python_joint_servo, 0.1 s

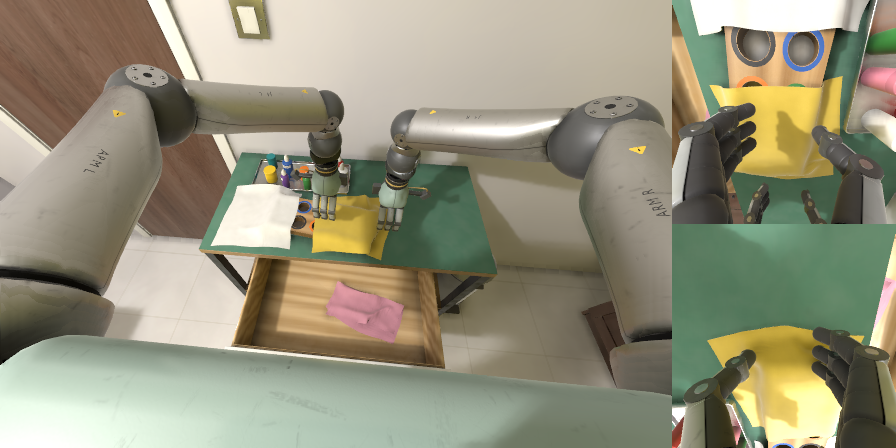R joints 92 15 -117 74 -65 8 -28, 593 -110 858, 0 0 -100, -100 3 0, 65, tips 0 -42 145, 23 41 147, 0 41 147, -23 41 147. L joints 93 12 -113 73 -68 9 -34, 597 70 888, 0 -1 -100, 99 -11 0, 65, tips 0 42 145, 23 -40 147, 0 -40 147, -23 -40 147. Torso joints 774. Base. Head 5 56. Camera 128 6 1489, 55 5 -83, 9 -100 0
right.servo_j([1.600, 0.265, -2.045, 1.297, -1.130, 0.147, -0.483])
right.gripper.move(0.065)
right.move_thumb(0.000, -0.042, 0.145)
right.move_index(0.023, 0.041, 0.147)
right.move_middle(0.000, 0.041, 0.147)
right.move_ring(-0.023, 0.041, 0.147)
left.servo_j([1.622, 0.205, -1.977, 1.274, -1.192, 0.160, -0.589])
left.gripper.move(0.065)
left.move_thumb(0.000, 0.042, 0.145)
left.move_index(0.023, -0.040, 0.147)
left.move_middle(0.000, -0.040, 0.147)
left.move_ring(-0.023, -0.040, 0.147)
torso.move(0.774)
base.move(0.000, 0.000, 0.000)
head.move(0.088, 0.977)

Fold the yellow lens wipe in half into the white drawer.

right.servo_j([1.593, 0.259, -2.046, 1.292, -1.126, 0.143, -0.482])
right.gripper.move(0.066)
left.servo_j([1.616, 0.208, -1.979, 1.279, -1.187, 0.153, -0.587])
left.move_thumb(0.000, 0.043, 0.145)
left.move_index(0.023, -0.041, 0.147)
left.move_ring(-0.023, -0.041, 0.147)
